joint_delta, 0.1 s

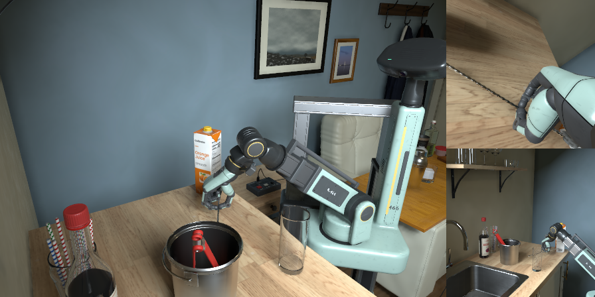R joints 54 125 42 42 -14 -96 19, 309 -410 28, -5 8 -100, 19 -98 -9, 0, tips 18 39 106, 19 53 108, 7 45 64, -10 43 57. Torso joints 361. Camera 1088 -221 534, -91 -20 -36, -22 98 0

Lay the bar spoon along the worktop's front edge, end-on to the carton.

R535522488488575489386500t500502499i501496498m500500500r500500500
